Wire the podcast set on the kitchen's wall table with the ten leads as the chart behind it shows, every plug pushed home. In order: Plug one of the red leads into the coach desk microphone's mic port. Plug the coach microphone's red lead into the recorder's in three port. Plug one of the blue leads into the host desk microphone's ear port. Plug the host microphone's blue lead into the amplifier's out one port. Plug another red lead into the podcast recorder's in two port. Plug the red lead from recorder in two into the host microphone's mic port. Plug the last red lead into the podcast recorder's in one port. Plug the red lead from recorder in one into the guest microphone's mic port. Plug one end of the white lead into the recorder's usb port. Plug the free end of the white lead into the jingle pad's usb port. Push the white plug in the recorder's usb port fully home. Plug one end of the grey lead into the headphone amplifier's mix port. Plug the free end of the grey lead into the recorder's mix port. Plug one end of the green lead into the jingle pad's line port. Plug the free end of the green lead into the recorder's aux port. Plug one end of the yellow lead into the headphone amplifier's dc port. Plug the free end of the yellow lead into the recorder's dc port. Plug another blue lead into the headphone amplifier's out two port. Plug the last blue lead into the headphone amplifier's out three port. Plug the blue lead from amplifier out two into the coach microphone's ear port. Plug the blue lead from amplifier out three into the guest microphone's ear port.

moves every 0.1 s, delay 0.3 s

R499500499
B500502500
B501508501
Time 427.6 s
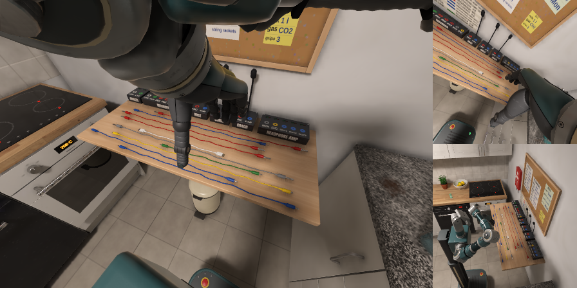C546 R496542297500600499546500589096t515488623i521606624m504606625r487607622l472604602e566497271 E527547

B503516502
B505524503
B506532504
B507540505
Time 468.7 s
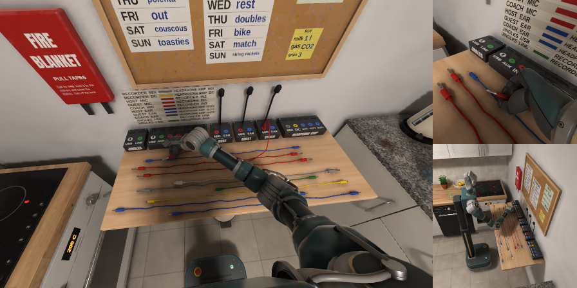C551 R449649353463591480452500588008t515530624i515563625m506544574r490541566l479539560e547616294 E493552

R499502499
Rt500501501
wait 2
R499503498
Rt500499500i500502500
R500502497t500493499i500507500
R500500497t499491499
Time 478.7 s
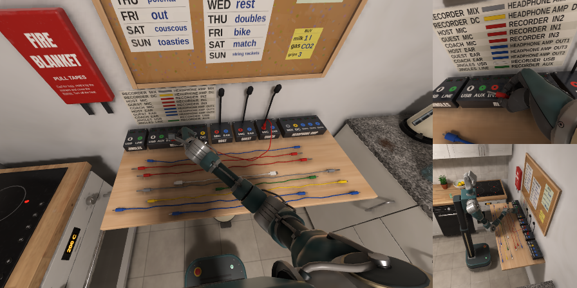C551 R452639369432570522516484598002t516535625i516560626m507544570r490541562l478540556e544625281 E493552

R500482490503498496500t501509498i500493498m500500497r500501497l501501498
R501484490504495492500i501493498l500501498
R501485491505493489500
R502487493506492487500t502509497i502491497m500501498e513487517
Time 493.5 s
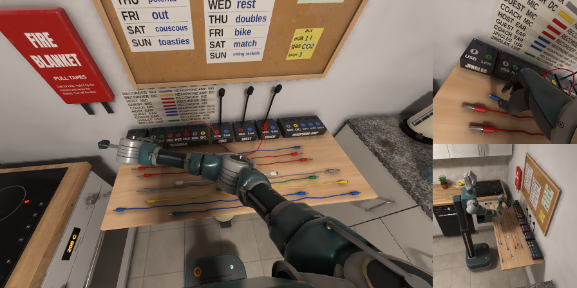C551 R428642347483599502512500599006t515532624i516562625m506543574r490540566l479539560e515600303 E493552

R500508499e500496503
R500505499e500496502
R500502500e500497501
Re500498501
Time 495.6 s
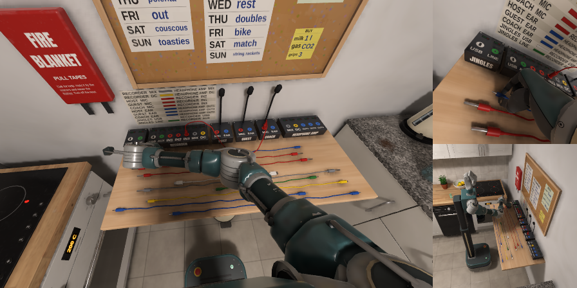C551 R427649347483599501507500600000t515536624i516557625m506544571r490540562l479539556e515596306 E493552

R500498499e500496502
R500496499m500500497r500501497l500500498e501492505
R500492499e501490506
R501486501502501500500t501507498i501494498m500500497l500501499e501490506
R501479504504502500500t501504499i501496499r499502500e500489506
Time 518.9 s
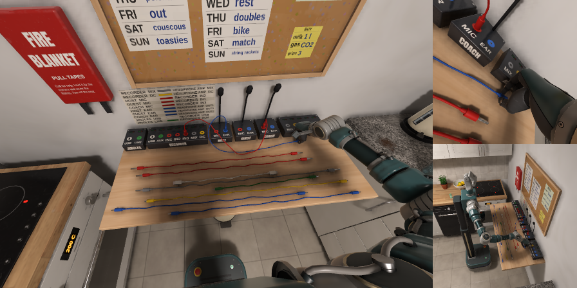C551 R600646373518598502487500599000t515536623i516557624m507545563r490543556l478541551e613582269 E493552

R500499499e483529498
R500500498e480530499
R500500498500501500500e483524500
R499500498e490512501
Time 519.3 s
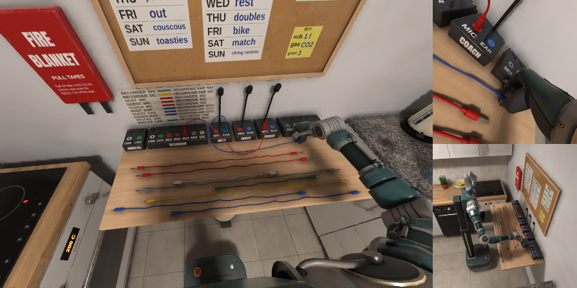C551 R599646373518598502487500599000t515536623i516557624m507545563r490543556l478541551e608593267 E493552

Re497503502
Rt502507498
hold
hold
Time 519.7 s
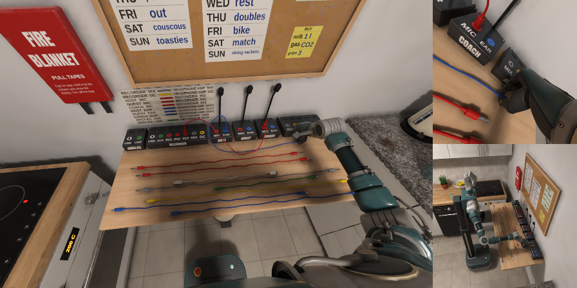C551 R600646373517598502488500599000t515536623i516557624m507545563r490543556l478541551e602602266 E493552

hold
R499493499501498500500
R500485500503496501500
R502475501506493501500
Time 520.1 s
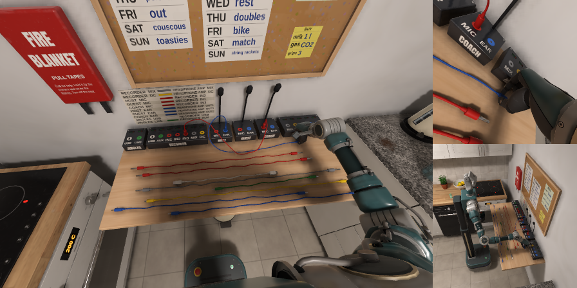C551 R600646373517598502488500599000t516536624i516557624m507545563r490543556l478541551e602602266 E493552

R502469503508490502500
R503469509510488503500
R504475516510487503500
R504488521509488503500
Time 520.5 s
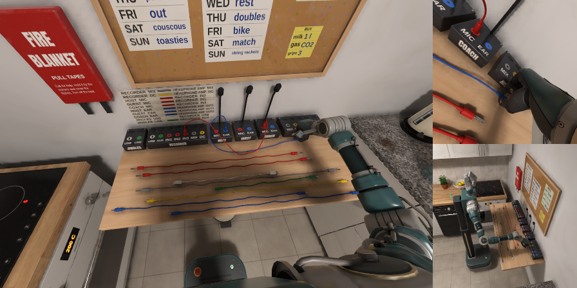C551 R600641374516598507482496598000t516536624i516557624m507545563r490543556l478541551e605600265 E493552

R503499522507491502500
R501506515505494501500
R500505507
R500503500
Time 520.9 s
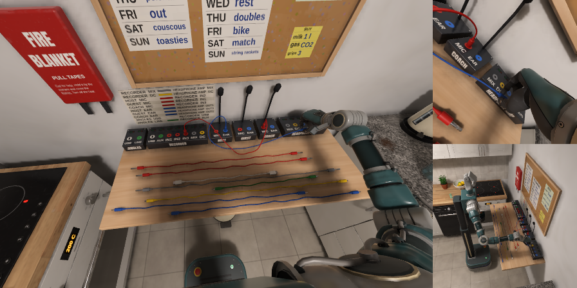C551 R602632382509597523465481592000t516536624i516557624m507545563r490543556l478541551e605597268 E493552

hold
hold
hold
hold
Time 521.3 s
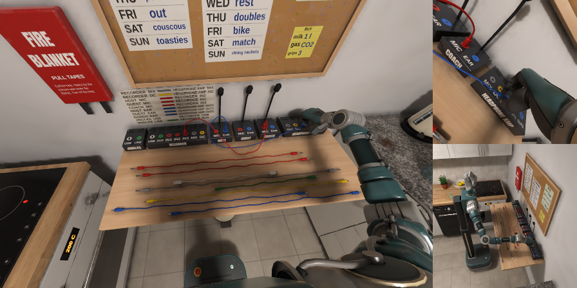C551 R602634385508596527462478590000t516536624i516557624m507545563r490543556l478541551e604598270 E493552

R498504499t500505499i500496499
R498508499501499501500t500503499i500497499m500500501r500500501l501500501
R498510499i500498500m500500502r500500502l501500502
R499508499t500502500m500499503r500499503l501499502
R499506499t500502500i500498500m500499503l500499502
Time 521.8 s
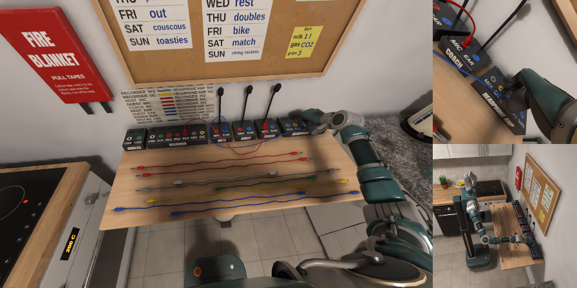C551 R602636385507596527461478589000t516536624i516558625m507545563r490543556l478541551e603599270 E493552

R499505499500500499500t500501500m499500503r500499502l500499502
R498506498502502494500m499500503r500500502
R497505498504503489500r500500502l501500502
R496505497505504485500
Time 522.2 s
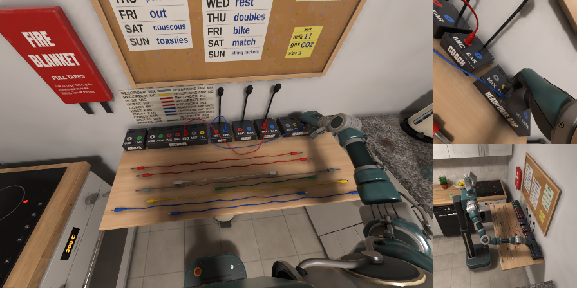C551 R602638386507596528461477589001t515536624i516559625m507544566r490542559l478540554e602600270 E493552

R496505497506504484500i500497499m500500501
R496505497507504483500t499500500r500499501
R497505497507504483500m500500501
R496505498507504482500l500499501
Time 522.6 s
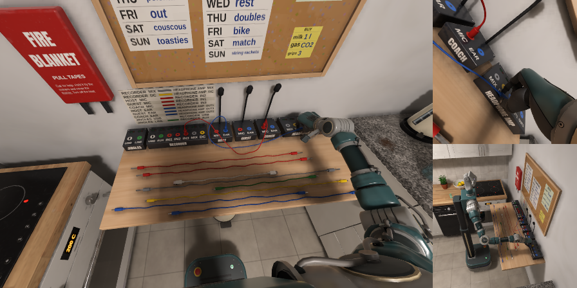C551 R602638386522592533462477589001t515536624i516559626m506544568r490542561l479540555e603601268 E493552

R497505498507505482500
R497505497506505484500
R498505497505504487500
R499504498503502492500
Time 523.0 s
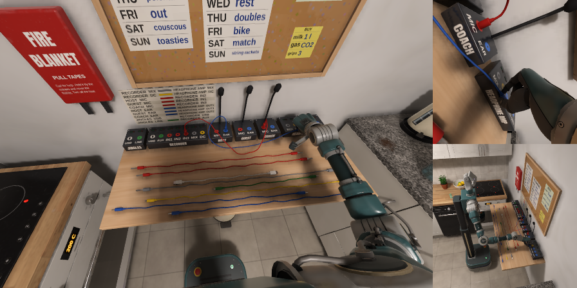C551 R602639386548578541461477589002t515535624i516559625m506544569r490541562l479540556e597610263 E493552

hold
hold
R500500499t502502499i501495498m500500501
R499498499t502506498i502490497m500500499r500501499l500501499
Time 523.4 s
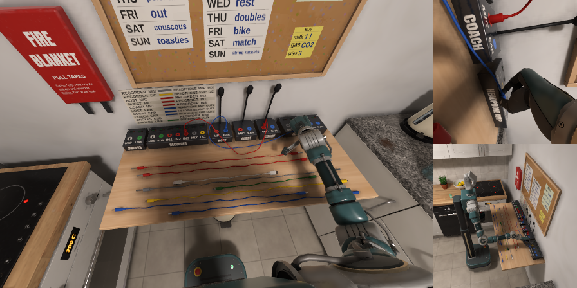C551 R601639386558569544461476589002t514535624i516560625m506544569r490541562l479539556e592615261 E493552

R499492498t502509498i502488496m500500497r500501497l500501498
R499486496501500500500t501508498i502491497
R500481492501501502500m500500497r500500497l501501498
R501481490502502505500t500505499i500496499m500500497r499501497l500501498
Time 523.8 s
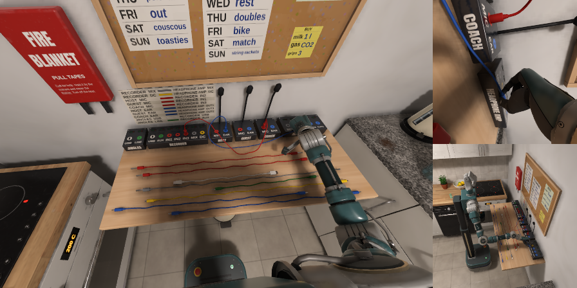C551 R601638385558569543461477589001t515535624i516557625m506544568r490541561l478540555e592615261 E493552

R502483490502505509500t500504499i499497499m500501498r499501498
R503487491503507513500i500497499m500501500r500501500
R504489493504509516500m500500501r500500501l501499501
R505490494504509517500
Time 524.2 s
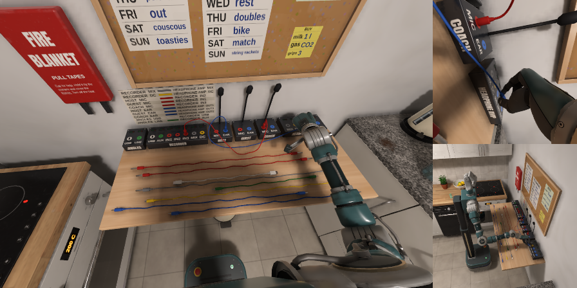C551 R602631382555572543466472590001t515535624i516558625m506544565r490542557l478541553e594614259 E493552

R506491493504510517500
R506491493504510517500
R505492493504510517500
R505492494504509517500
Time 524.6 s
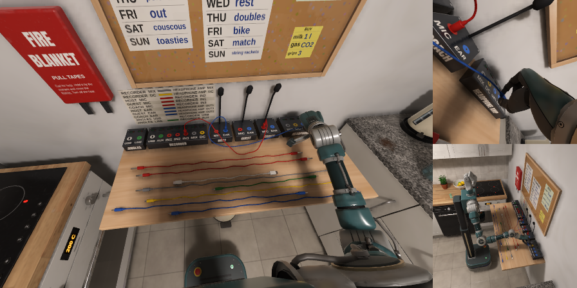C551 R603628380543580541482463591001t515535624i516558625m506544566r490542559l479540554e593616258 E493552

R506492494504509517500
R507492494504510517500
R507494495504510517500
R508497497505510517500
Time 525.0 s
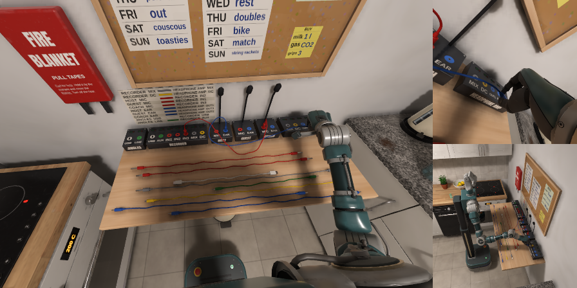C551 R605625378528587541505456590001t515535624i516558625m506544566r490542559l479540554e589618257 E493552

R509499499505510517500
R510499500504510517500
R509500501504509517500
R507501503504509517500
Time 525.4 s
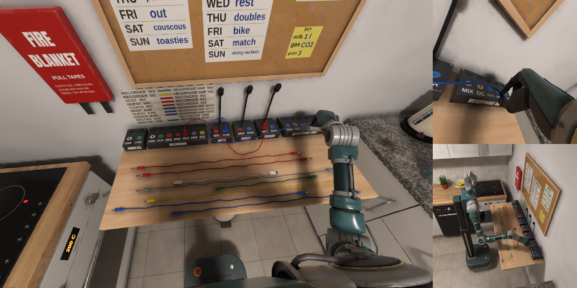C551 R608624377512589544528455585001t515535624i516558625m506544566r490542559l479540554e585621258 E493552

R505502505504510517500
R504502506504510517500
R503503507504510517500
R503503507504509517500
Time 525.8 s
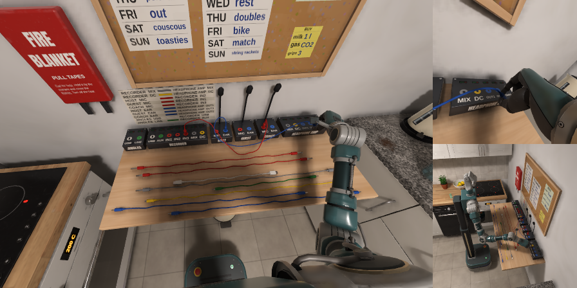C551 R612624379494587549552461576001t515535624i516558625m506544566r490542559l479540554e579623263 E493552

R503503507504510516500
R502504507504510517500
R502503507505510517500
R503503507505509517500t502504499m500500501r500500501
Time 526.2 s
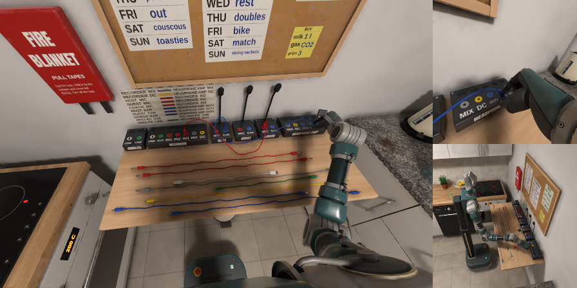C551 R613625382482582554568471567001t515535624i516558625m506544566r490542559l479540554e574624267 E493552

R503503506504509516500
R502503506503509515500
R501502504502507511500
R500501502502504508500
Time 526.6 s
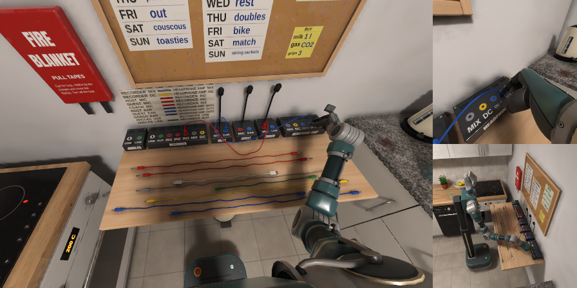C551 R614627386469571563583487555001t515535624i516558625m506544566r490542559l479540554e568624274 E493552

R500499500501502504500
hold
R499499499
hold
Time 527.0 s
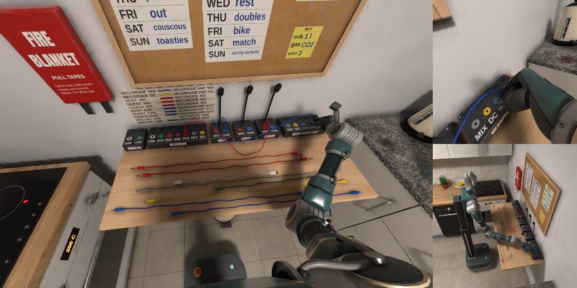C551 R615627388465566567587497549002t515535624i516558625m506544567r490542559l479540554e566623277 E493552

hold
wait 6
R499499500
R497500506501500502500t501508498i500493498
R494501513501500505500t502513496i502488496m500500499r500500499l500501499
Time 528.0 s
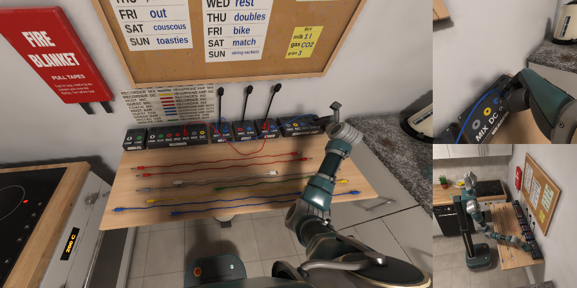C551 R615627388465566567588497548002t515534624i516558625m506544567r490542559l479540554e565623277 E493552

R492502518501500507500m500501498r500501498l500501498
R491503518501500507500t502514495i502487495m500500497r500501497
R494505512m500501498l500501498
R497506504m500500498
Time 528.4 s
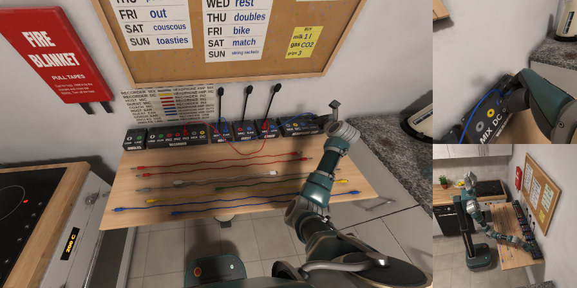C551 R613628392462564567588501548000t515535624i516557625m506544566r490542559l479541553e565622279 E493552

R499503499
hold
hold
hold
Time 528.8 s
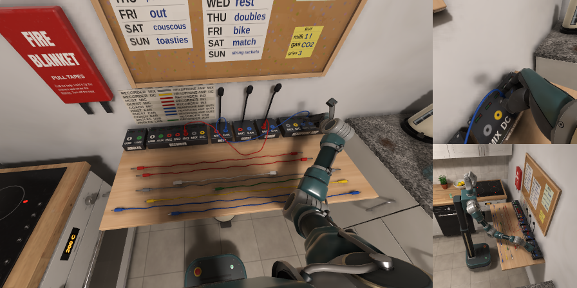C551 R612630396459561568587505548000t515536624i516557625m506545563r490543556l478542551e564620283 E493552

R498502499501500498500
R498504498501500496500
R498505498501500497500
R499503499
hold
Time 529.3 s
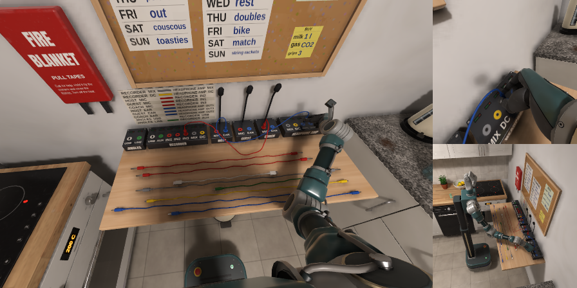C551 R611631396461562568588502548000t516536624i516557625m506545563r490543556l478542551e564620282 E493552

hold
R499501499t501516494i503485494
Rt501519493i503482493
Rt502524490i504478490
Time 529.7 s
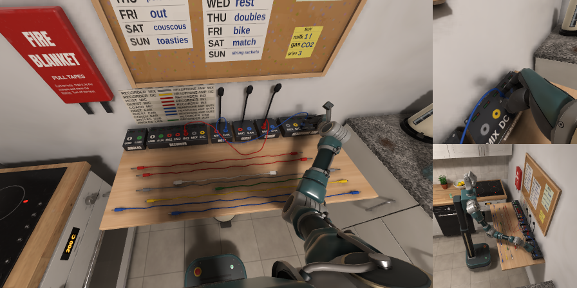C551 R612632396462562569588501548000t516536624i516557625m506545563r490543556l478542551e564621282 E493552

R499503498t502526489i505475488
R499506498t503529487i506473486
R499509498
R498511498r500500499
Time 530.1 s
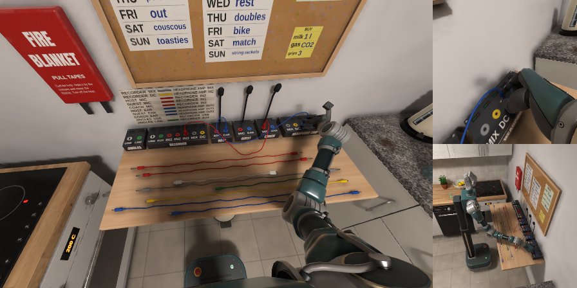C551 R612632396462562569588501548000t516536624i516557625m506545563r490543556l478542551e564621282 E493552

R498512498t502528487
R497514498
R497514498
R497512498
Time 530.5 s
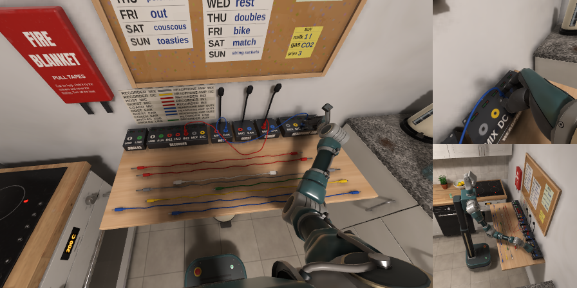C551 R612634397462561570588500548000t517536624i516556625m506545563r490543556l478542551e564621282 E493552

R498505499
R498499499
R498499499
hold
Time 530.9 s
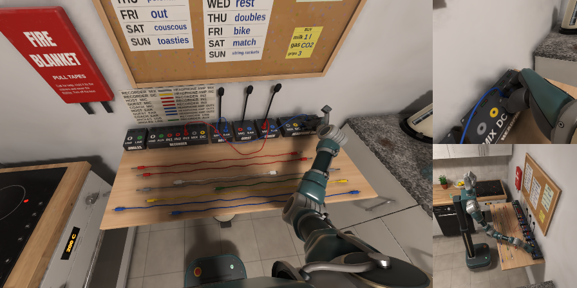C551 R612635397462561570588500548000t518536624i516556624m506545563r490543556l478542551e564621282 E493552

hold
Rt500515495i503486495
Rt500499500i500499500
Ri500501500
Rt500498500i499501500
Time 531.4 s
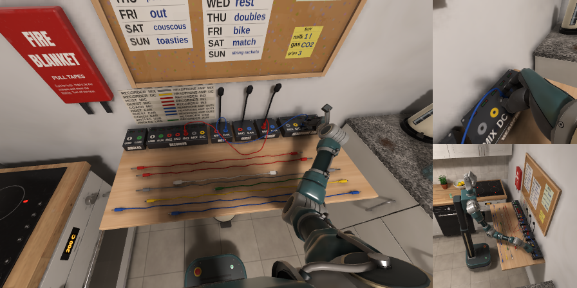C551 R612635396462562569588501548000t516536624i516556625m506545563r490543556l478542551e564621282 E493552

Rt500499500i499502500
Rt500498500i500502500
Ri500502499
R499498499
